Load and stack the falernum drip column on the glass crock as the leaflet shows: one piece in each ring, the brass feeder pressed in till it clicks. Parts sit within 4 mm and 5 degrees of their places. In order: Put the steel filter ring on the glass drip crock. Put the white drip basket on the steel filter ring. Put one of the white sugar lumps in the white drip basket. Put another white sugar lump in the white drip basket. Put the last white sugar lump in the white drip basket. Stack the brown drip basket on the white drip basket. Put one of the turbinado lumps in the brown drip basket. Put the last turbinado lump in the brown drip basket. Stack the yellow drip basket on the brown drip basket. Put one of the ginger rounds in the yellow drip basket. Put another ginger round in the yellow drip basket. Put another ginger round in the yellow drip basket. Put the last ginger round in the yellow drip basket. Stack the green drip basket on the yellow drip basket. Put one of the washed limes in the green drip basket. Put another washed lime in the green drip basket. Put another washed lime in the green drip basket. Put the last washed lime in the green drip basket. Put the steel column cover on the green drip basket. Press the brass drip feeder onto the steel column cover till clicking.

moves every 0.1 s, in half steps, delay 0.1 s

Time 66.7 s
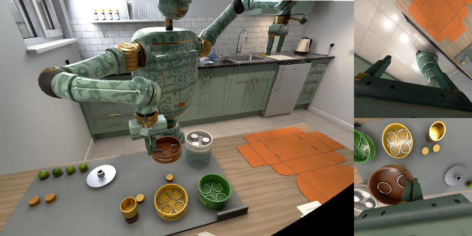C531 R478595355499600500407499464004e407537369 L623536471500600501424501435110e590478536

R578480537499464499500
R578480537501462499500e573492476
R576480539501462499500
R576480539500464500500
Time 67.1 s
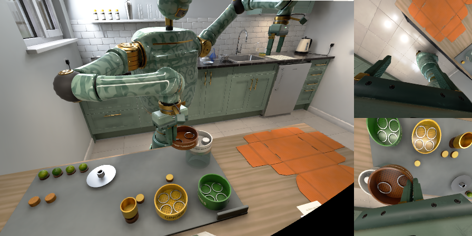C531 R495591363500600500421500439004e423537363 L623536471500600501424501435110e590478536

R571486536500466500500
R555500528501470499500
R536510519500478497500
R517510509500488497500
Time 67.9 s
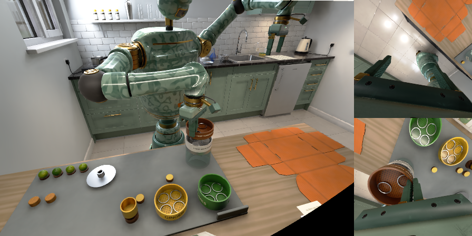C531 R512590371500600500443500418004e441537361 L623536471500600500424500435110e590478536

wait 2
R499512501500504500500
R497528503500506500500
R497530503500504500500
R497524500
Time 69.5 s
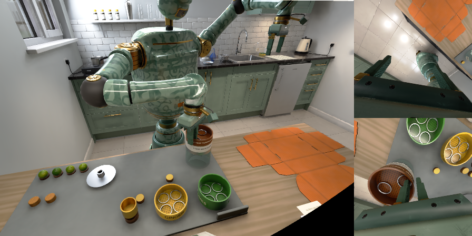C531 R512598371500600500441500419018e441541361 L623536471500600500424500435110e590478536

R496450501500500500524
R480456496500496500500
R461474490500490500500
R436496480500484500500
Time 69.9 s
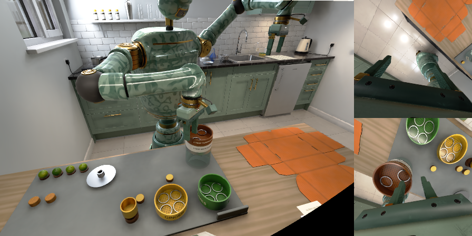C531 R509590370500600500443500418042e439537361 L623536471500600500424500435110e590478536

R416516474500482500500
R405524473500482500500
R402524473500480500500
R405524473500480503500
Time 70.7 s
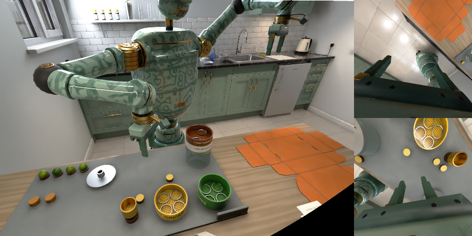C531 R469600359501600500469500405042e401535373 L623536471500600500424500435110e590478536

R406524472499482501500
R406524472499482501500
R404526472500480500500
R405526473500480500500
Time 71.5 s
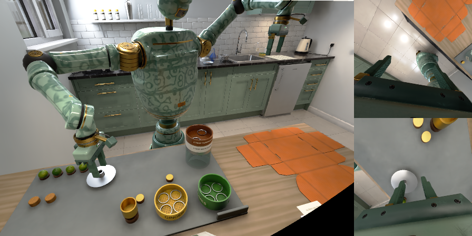C531 R427611347500600500498500400042e380528393 L623536471500600500424500435110e590478536

R405524473500480500500e485500522
R406524475501480501500
R405524473499480501500
R406526472499480501500
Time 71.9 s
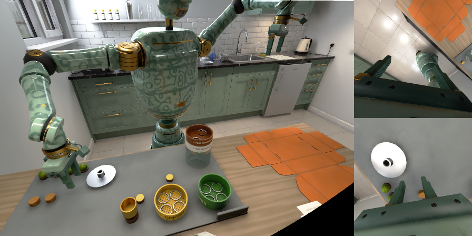C531 R405617342500600500513500401042e376528398 L623536471500600500424500435110e590477536

R411522473499482501500
R430518480499486501500
R450512486500490500500
R475506493500494500500
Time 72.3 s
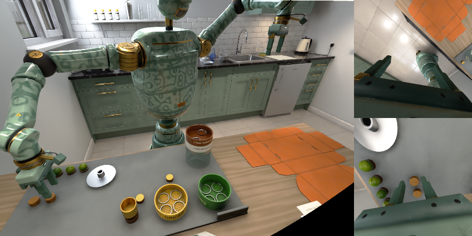C531 R388622337500600500525500403042e377528397 L623536471500600500424500435110e590478536

hold
hold
hold
hold
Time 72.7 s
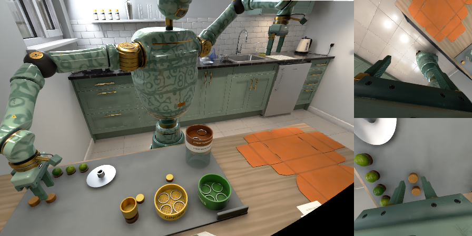C531 R386622336501600500527500404042e377529396 L623536471500600500424500435110e590478536

R500520500
R500540500500500500497
R500540500
R500530500
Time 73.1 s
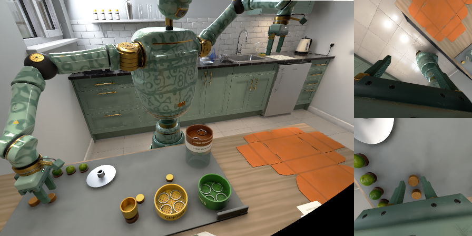C531 R386628336500600500527500404042e379530394 L623536471500600500424500435110e590478536

R500514500
hold
hold
R500498500500500500497
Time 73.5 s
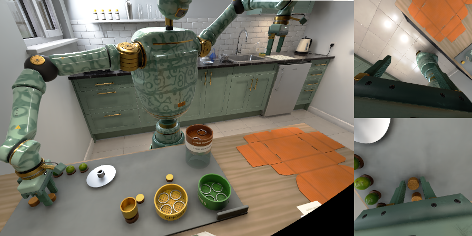C531 R386631336500600500527500404039e380531392 L623536471500600500424500435110e590478536

hold
R499500501500500500497
hold
R500500500500500500497
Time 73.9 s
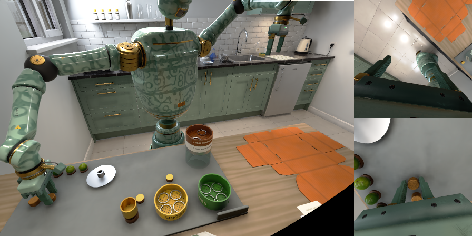C531 R386631336500600500527500404033e380531392 L623536471500600500424500435110e590478536

hold
R500498500500500500497
hold
hold
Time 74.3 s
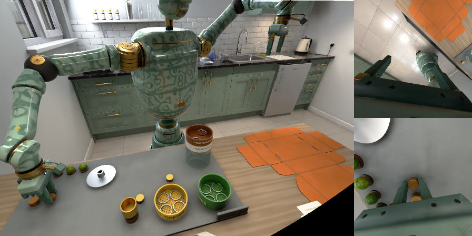C531 R386631336500600500527500404028e380531392 L623536471500600500424500435110e590478536

hold
R513484505500498500500
R528466510500494500500
R553460519500490500500
R577462525500486500500e486492521
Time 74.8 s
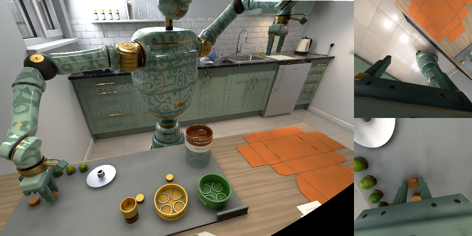C531 R389627337500600500529500404028e379530394 L623536471500600501424500435110e590478536

R588464528500484500500
R592468529500484500500
R592470529501486501500
R595470530501484499500
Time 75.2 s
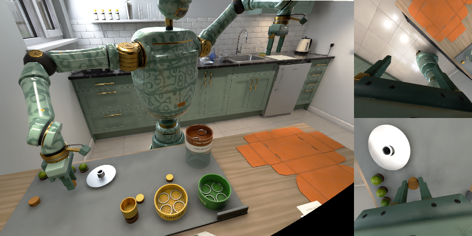C531 R407619343500600499540499408028e377528397 L623536471500600501424500435110e590478536

R592472529501484499500
R593470531501484499500
R592470529500486500500
R592472529500486500500
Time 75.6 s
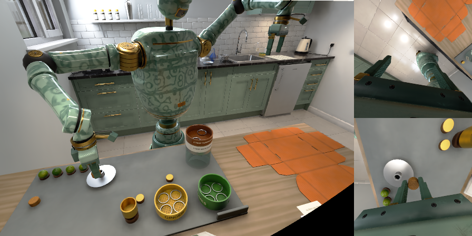C531 R428613349500600500551500414028e380528393 L623536471500600501424501435110e590478536

R593470531501484499500
R592470529501484499500
R594470528500484500500
R595470530500484500500
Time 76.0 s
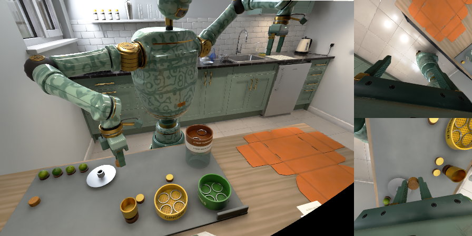C531 R449606355500600500560500420028e386532385 L623536471500600501424501435110e590478536

R593470531501484499500
R592470532501484499500e567512452
R593470531500484500500e574504451
R592470529500484500500
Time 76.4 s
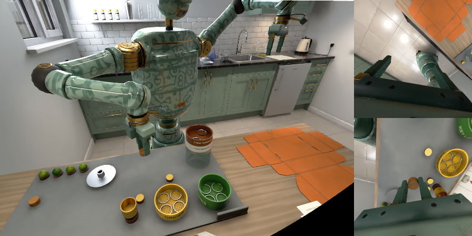C531 R470600361500600500570500428028e400536374 L623536471500600501424501435110e590478536

R592470529501484499500
R592470529501486499500
R591470531500486500500
R592470532499484499500
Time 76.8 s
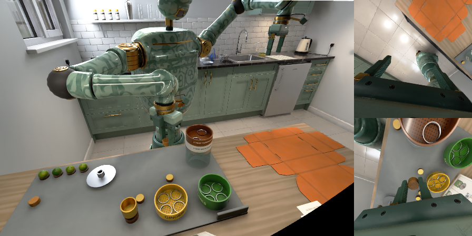C531 R491593368500600500578500437028e419536364 L623536471500600501424501435110e590478536

R592474532501484499500
R585482528501484499500
R564496520499486499500
R539510513499492499500
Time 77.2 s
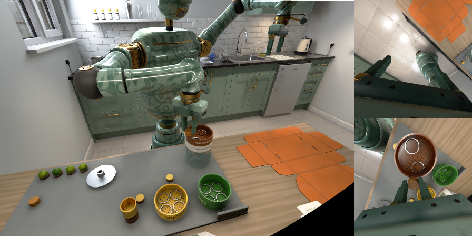C531 R511588374499600500585501447028e441534360 L623536471500600501424501435110e590478536

R517510506501496499500
hold
hold
R500500500499500499500
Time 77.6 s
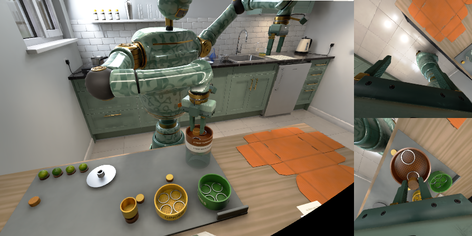C531 R516589376500600500587500451028e446535361 L623536471500600501424500435110e590478536

hold
hold
hold
R499516501
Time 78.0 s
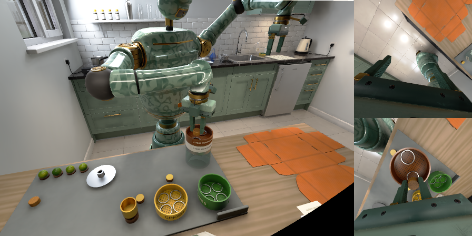C531 R517589376500600500587500451028e446535361 L623536471500600500424500435110e590478536

R499534501
R500536500
R499530499
R499524501
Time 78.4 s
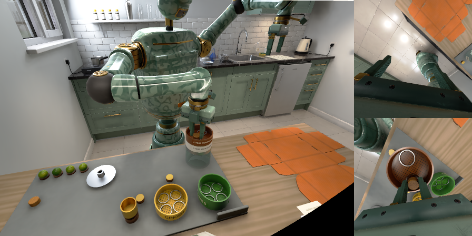C531 R516596375500600500587500451028e446538361 L623536471500600500424500435110e590478536

R499516501
R500508500
R500502500500500500506
hold
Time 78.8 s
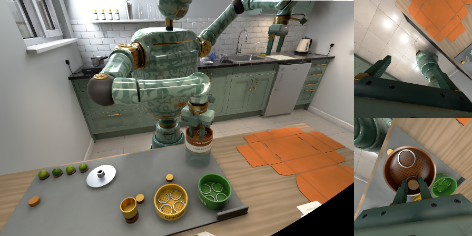C531 R516599376500600500587500451031e446540361 L623536471500600500424500435110e590478536

hold
hold
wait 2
R499488501
R499474501
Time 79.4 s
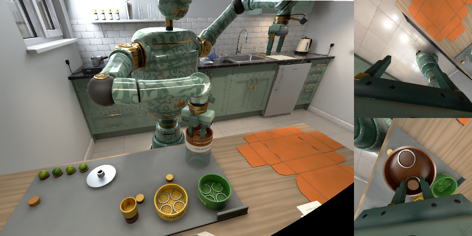C531 R516599376500600500587500451034e446540361 L623536471500600500424500435110e590478536

R500462500
R496456498500500500507
R478466493500502500500
R454482488500506500500
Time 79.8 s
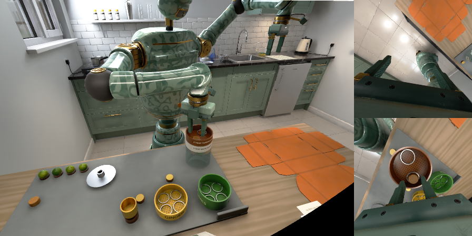C531 R516591375501600500587499451041e445536361 L623536471500600500424500435110e590478536

R427500477500508500500
R408514471500510500500
R401520469501510501500
R401522469500510503500
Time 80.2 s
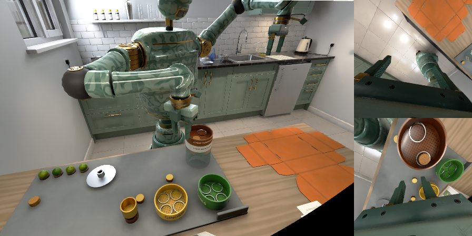C531 R498592370501600500583499445041e429535362 L623536471500600500424500435110e590478536

R401524469499510501500
R398524469500510500500
R399524470500510500500
R402524470499510501500
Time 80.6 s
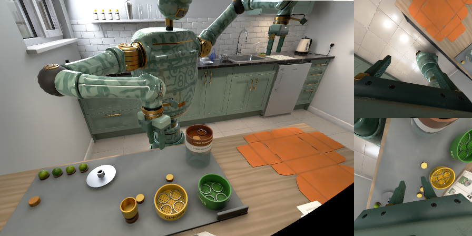C531 R476597363501600500579499439041e407535369 L623536471500600500424500435110e590478536

R404522469499510501500
R399522467501510501500
R398524469501510501500
R401524469499512501500
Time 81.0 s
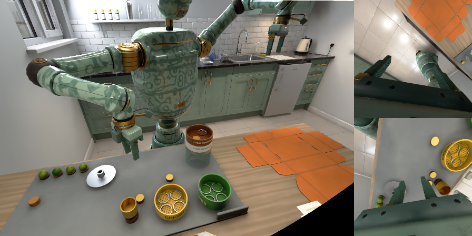C531 R454602357500600501574500433041e390533381 L623536471500600500424500435110e590478536

R401524469499512501500
R401522469500510500500
R399522470500510500500
R399524470499510501500
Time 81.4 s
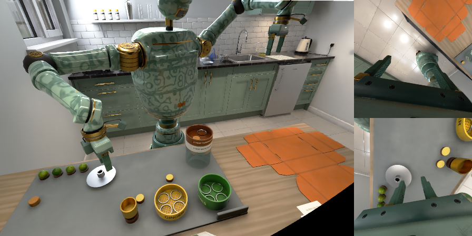C531 R432608350501600500568500427041e380529392 L623536471500600500424500435110e590478536

R401524469499510501500e482498528
R401524469500510500500
R402522470500510500500
R401522469499510501500
